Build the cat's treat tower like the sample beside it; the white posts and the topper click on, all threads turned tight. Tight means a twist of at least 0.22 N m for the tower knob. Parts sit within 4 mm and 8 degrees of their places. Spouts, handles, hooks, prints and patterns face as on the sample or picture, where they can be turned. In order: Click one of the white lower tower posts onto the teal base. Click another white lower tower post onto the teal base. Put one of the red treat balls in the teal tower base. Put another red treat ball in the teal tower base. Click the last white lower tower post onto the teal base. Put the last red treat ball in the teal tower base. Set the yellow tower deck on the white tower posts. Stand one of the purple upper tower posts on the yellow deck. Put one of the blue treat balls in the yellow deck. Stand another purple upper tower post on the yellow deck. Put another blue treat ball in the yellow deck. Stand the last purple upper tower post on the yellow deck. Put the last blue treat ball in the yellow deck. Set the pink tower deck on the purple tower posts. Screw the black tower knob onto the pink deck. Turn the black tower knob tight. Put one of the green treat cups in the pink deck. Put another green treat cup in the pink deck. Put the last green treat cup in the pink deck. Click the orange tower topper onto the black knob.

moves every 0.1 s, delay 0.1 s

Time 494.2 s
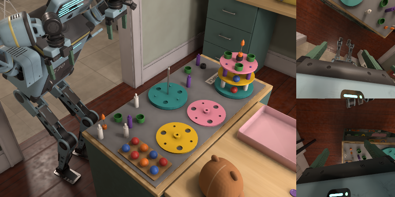C541 R409691512499600500547500588110e337645488 L464679574499600500453500412110e472654644

hold
R500497500 L499497500e505505496
R499490500e501494497 L499489500e510509490
R499481501e501489495 L499481500e508501490
R499475500500500499500e501483497 L499475500500500499500e501487495
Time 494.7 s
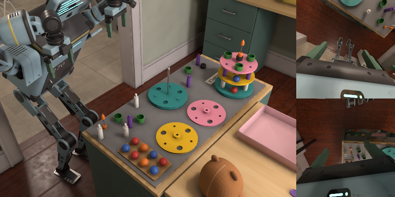C541 R409687512499600500547500588110e337644488 L464676574499600500453500412110e474656642

R500473500e500479500 L499472501e496478499
R500475500e501479501 L500475501e496477500
R500481500e501480500 L501482500e497480501
R501489499500500501500e502482498 L502490499500500501500e500484502
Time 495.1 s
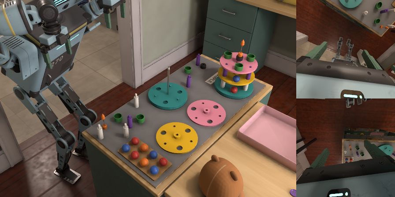C541 R409676512500600500547500588110e337635487 L463664575500600500453500412110e473648641

R502497499 L502497498
hold
hold
hold
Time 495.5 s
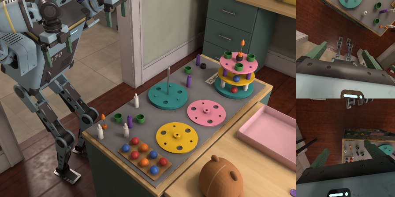C541 R410675512499600500547500588110e338631487 L464663574499600500453499412110e473644641

hold
L500500500
R500500500 B502503498
B506507496
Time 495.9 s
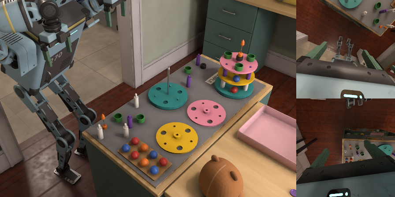C541 R410675512499600500547500588110e338631487 L464663574499600500453499412110e473644641

B510512494
B513516491
B516520489
B519524487
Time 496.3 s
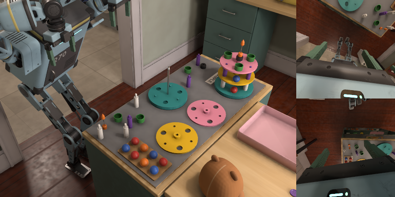C541 R414675513500600500549500587110e341631490 L470663575500600500451500413110e479644642

B521527485
B524530483
B526532482
B528534481
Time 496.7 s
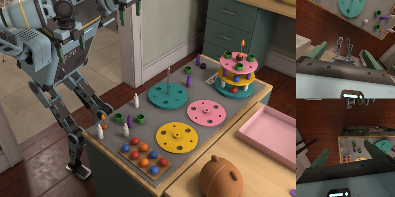C541 R424675517500600500553500585110e349631496 L482663576500600500447500415110e494644642

B529535480
B530537479
B531538479
B531537479
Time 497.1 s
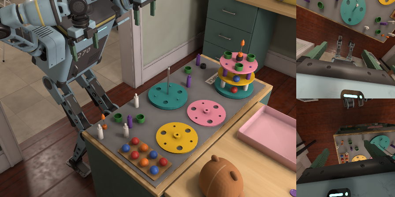C541 R437675521500600500558500581110e361631504 L499663576500600500442500419110e514644641

B530536479
B529536479
B528534481
B526532482
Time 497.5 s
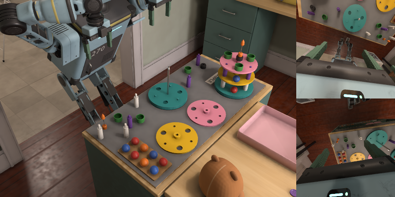C541 R450675524500600500563500577110e373631512 L516663574499600500437500422110e535644639

B524530483
B522527485
B519523487
B516519489
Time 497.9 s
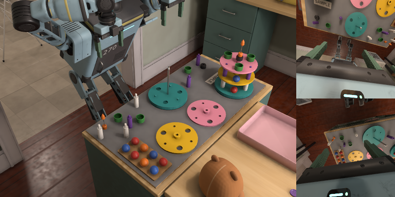C541 R461675526499600500567500574110e384631518 L529663573499600500433499426110e552644636

B513516491
B509512494
B505507496
hold
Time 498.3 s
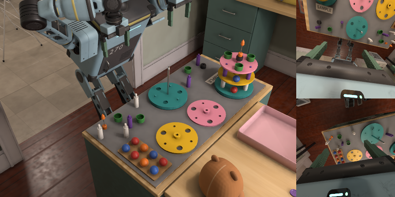C541 R467675526499600500569500573110e390631521 L536663572499600500431499427110e562644635

hold
hold
hold
hold
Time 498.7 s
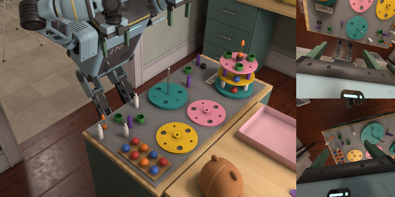C541 R466675526500600500569500572110e390631521 L535663572499600500431499427110e562644634

hold
hold
hold
hold
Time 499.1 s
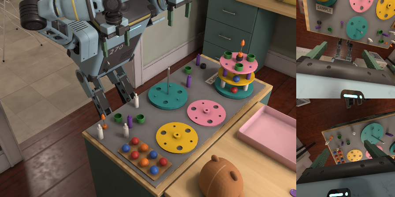C541 R466675526500600500569500572110e390631521 L535663572499600500431499427110e562644634

R499500498500501500500
R496499496500503499500
R492499492500505499500
R488499489500507499500e487503503
R486499487500509498500e483504504
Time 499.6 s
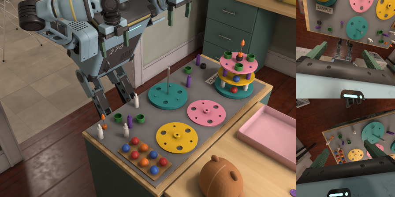C541 R465674524500600500572499570110e388632521 L536663572499600500431499427110e562644634

R483499485500511497500e480507503
R480500483500512497500e478510502
R477501482501513497500e476513502
R475502482502515497500e474516502
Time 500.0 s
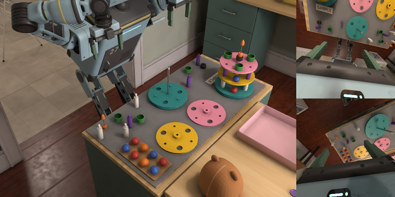C541 R458674518504600500582496558110e380635522 L536663572499600500431499427110e562644634

R473505481503515497500e474519502
R473508482503515496500e473522502
R473511483504516496500e473525501
R474514485505516496500e475528499
